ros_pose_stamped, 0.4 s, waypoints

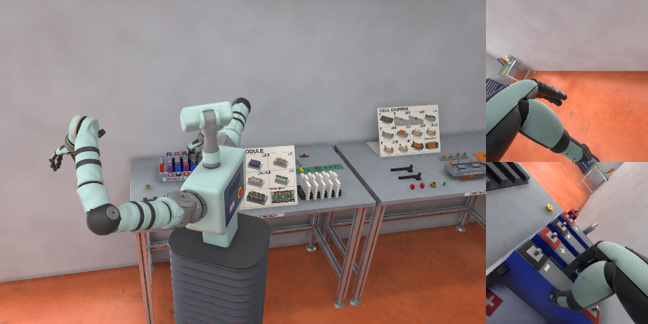R 338 -571 97, 1 0 -100, 90 45 1, 13, tips 13 22 104, 13 58 105, 6 38 52. L 399 299 527, 1 0 -100, -100 0 -1, 81, tips 13 10 103, 18 -89 104, 3 -90 105. Base. Camera -461 1245 1287, 23 -82 -52, -95 -30 4
right_pose: {position: {x: 0.3385, y: -0.5706, z: 0.0965}, orientation: {x: 0.527, y: 0.850, z: 0.002, w: 0.005}}
right_gripper: {position: 0.0128}
right_thumb: {thumb_x: 0.0130, thumb_y: 0.0225, thumb_z: 0.1044}
right_index: {index_x: 0.0131, index_y: 0.0576, index_z: 0.1053}
right_middle: {middle_x: 0.0056, middle_y: 0.0381, middle_z: 0.0524}
left_pose: {position: {x: 0.3994, y: 0.2986, z: 0.5270}, orientation: {x: -0.706, y: 0.708, z: -0.001, w: 0.003}}
left_gripper: {position: 0.0806}
left_thumb: {thumb_x: 0.0127, thumb_y: 0.0103, thumb_z: 0.1033}
left_index: {index_x: 0.0178, index_y: -0.0890, index_z: 0.1043}
left_middle: {middle_x: 0.0034, middle_y: -0.0895, middle_z: 0.1052}
base: {forward: 0.0000, left: 0.0000, turn_left: 0.000}

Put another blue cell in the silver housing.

right_pose: {position: {x: 0.3380, y: -0.5706, z: 0.1210}, orientation: {x: 0.520, y: 0.854, z: 0.003, w: 0.004}}
right_gripper: {position: 0.0175}
right_thumb: {thumb_x: 0.0131, thumb_y: 0.0194, thumb_z: 0.1046}
right_index: {index_x: 0.0130, index_y: 0.0603, index_z: 0.1055}
right_middle: {middle_x: 0.0056, middle_y: 0.0377, middle_z: 0.0530}
left_pose: {position: {x: 0.3993, y: 0.2988, z: 0.5271}, orientation: {x: -0.706, y: 0.708, z: -0.001, w: 0.002}}
